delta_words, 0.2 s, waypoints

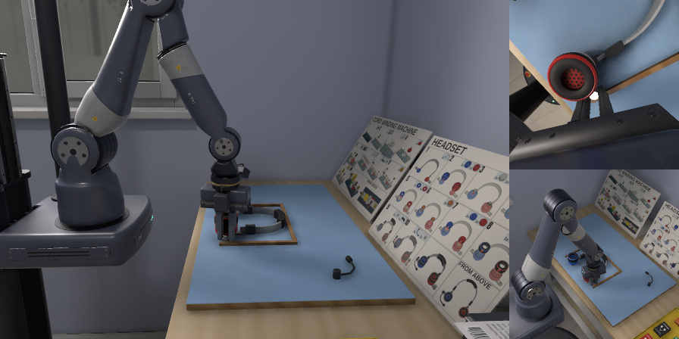R -66 374 813, 0 100 0, 98 0 -19, 17. Base. Camera 409, 0 25 97, 100 -1 0

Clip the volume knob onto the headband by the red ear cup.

R right 0 tipaway 0 open 9 B500501500
